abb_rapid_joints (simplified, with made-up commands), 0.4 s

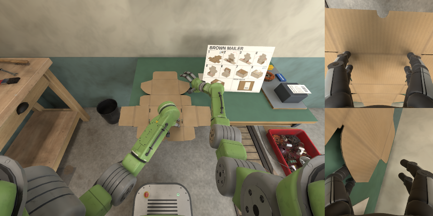R joints 11 26 25 36 77 -59 -63, 787 -163 70, 73 54 -41, 27 31 91, 100, tips 18 -58 147, 18 58 147, -18 58 147, -18 -58 147. L joints -35 -22 71 56 24 -109 -21, 482 -25 20, 32 1 -95, -1 100 0, 126, tips 19 74 147, 18 -73 147, -18 -74 147, -18 74 147. Torso joints 669. Base. Head 0 54. Camera 107 -1 706, 58 0 -81, 0 -100 0
T_ROB_R: MoveAbsJ [11.0,26.3,25.0,35.5,76.9,-58.8,-62.6], v10, fine, tool0;
T_ROB_R: g_MoveTo 99.7;
T_ROB_R: Set_thumb [18.4,-58.0,147.1];
T_ROB_R: Set_index [18.4,57.7,146.5];
T_ROB_R: Set_middle [-18.4,57.5,146.8];
T_ROB_R: Set_ring [-18.4,-57.5,146.9];
T_ROB_L: MoveAbsJ [-35.0,-22.3,71.0,56.3,24.2,-109.1,-20.9], v10, fine, tool0;
T_ROB_L: g_MoveTo 126.1;
T_ROB_L: Set_thumb [19.0,73.7,147.1];
T_ROB_L: Set_index [18.4,-73.4,147.1];
T_ROB_L: Set_middle [-18.4,-74.1,146.5];
T_ROB_L: Set_ring [-18.4,74.0,146.6];
Set_torso [668.8];
Set_base [0.0,0.0,0.0];
Set_head [-0.1,54.3];

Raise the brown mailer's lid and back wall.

T_ROB_R: MoveAbsJ [11.0,26.5,24.8,35.4,77.0,-58.8,-62.7], v10, fine, tool0;
T_ROB_R: g_MoveTo 99.6;
T_ROB_R: Set_thumb [18.4,-58.0,146.1];
T_ROB_R: Set_index [18.4,58.5,146.8];
T_ROB_R: Set_middle [-18.4,57.8,146.8];
T_ROB_R: Set_ring [-18.4,-57.8,146.8];
T_ROB_L: MoveAbsJ [-29.2,-10.9,70.8,45.1,33.2,-116.6,-22.4], v150, fine, tool0;
T_ROB_L: Set_thumb [18.0,73.7,146.1];
T_ROB_L: Set_index [18.4,-73.9,146.2];
T_ROB_L: Set_ring [-18.4,74.1,146.5];
Set_base [0.0,0.1,0.0];
